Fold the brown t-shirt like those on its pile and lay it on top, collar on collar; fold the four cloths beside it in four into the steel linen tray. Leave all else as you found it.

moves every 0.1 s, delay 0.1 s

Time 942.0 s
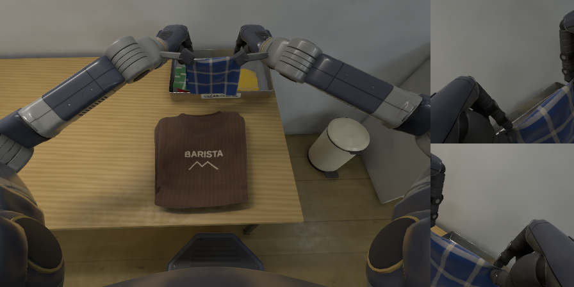C560 R511599380470586541483453587000t515536625i517551625m507545563r490543556l478541551e599575295 L478599380531587539483546413001t516472624i518457623m506455563r490457556l478458551e393585294 E500560

hold
hold
hold
hold
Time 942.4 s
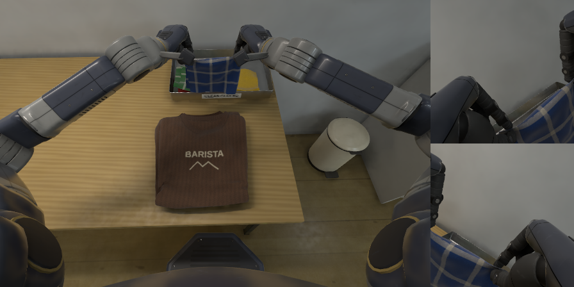C560 R511599380470586541483453587000t515536625i517551625m507545563r490543556l478541551e599575295 L478599380531587539483546413001t516472624i518457623m506455563r490457556l478458551e393585294 E500560

hold
hold
hold
hold
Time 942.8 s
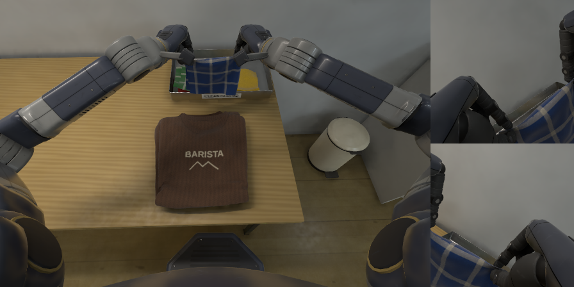C560 R511599380470586541483453587000t515536625i517551625m507545563r490543556l478541551e599575295 L478599380531587539483546413001t516472624i518457623m506455563r490457556l478458551e393585294 E500560

hold
hold
hold
hold
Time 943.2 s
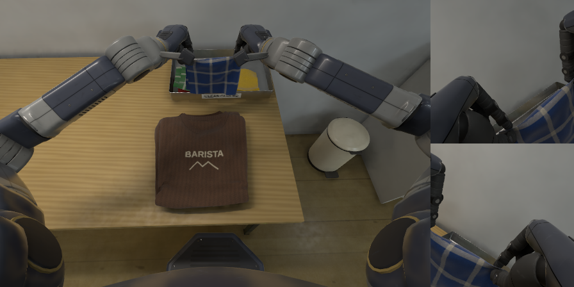C560 R511599380470586541483453587000t515536625i517551625m507545563r490543556l478541551e599575295 L478599380531587539483546413001t516472624i518457623m506455563r490457556l478458551e393585294 E500560

hold
hold
hold
hold
B501499500
